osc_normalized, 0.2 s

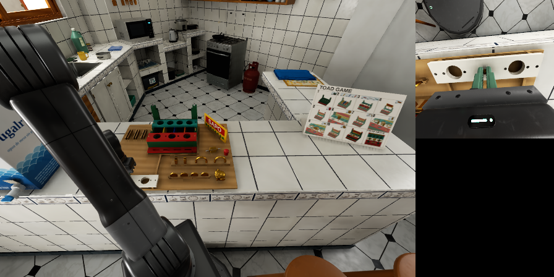R 450 37 50, 0 0 -100, 51 86 0, 7. Base. Head -32 42. Camera -98 -43 675, 63 -39 -67, -53 -85 0

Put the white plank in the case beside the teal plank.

[0.011, -0.014, 0.061, 0.000, 0.000, 0.000, 1.00, 0.000, 0.000, 0.000, 0.000, 0.000]
